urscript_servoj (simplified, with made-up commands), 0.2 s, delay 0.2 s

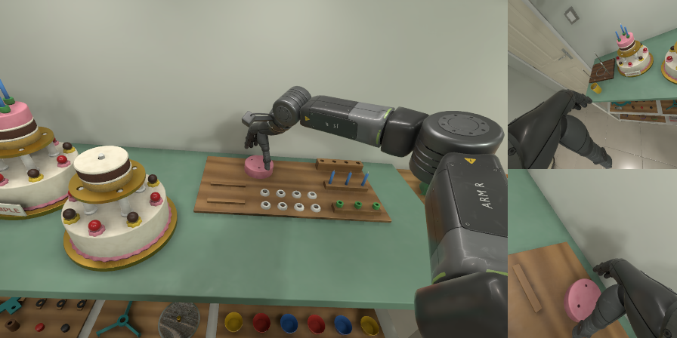R joints 117 60 -116 77 -96 49 -151, 627 -440 69, 0 0 -100, 99 -13 0, 96, tips 15 -14 122, 21 107 124, 4 108 124, -13 109 121, -28 106 101. L joints 149 65 -98 94 96 -94 28, 462 371 356, 0 0 -100, -100 0 0, 96, tips 15 12 123, 21 -106 124, 4 -106 125, -13 -107 122, -28 -104 102. Torso joints 197. Base. Head -35 30. Camera 140 -52 475, 63 -50 -59, -57 -82 8
right: servoj([2.0434, 1.0464, -2.0254, 1.3462, -1.6697, 0.8558, -2.6355])
right: rq_move(0)
right: set_thumb([0.015, -0.014, 0.122])
right: set_index([0.021, 0.107, 0.124])
right: set_middle([0.004, 0.108, 0.124])
right: set_ring([-0.013, 0.109, 0.121])
right: set_little([-0.028, 0.106, 0.101])
left: servoj([2.6060, 1.1404, -1.7180, 1.6378, 1.6792, -1.6406, 0.4948])
left: rq_move(0)
left: set_thumb([0.015, 0.012, 0.123])
left: set_index([0.021, -0.106, 0.124])
left: set_middle([0.004, -0.106, 0.125])
left: set_ring([-0.013, -0.107, 0.122])
left: set_little([-0.028, -0.104, 0.102])
set_torso([0.197])
set_base([0.000, 0.000, 0.0000])
set_head([-0.6082, 0.5187])

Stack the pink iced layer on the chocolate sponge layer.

right: servoj([2.0164, 1.0551, -2.0234, 1.3176, -1.6657, 0.8266, -2.6639])
right: set_index([0.021, 0.108, 0.124])
set_base([0.000, 0.000, 0.0001])
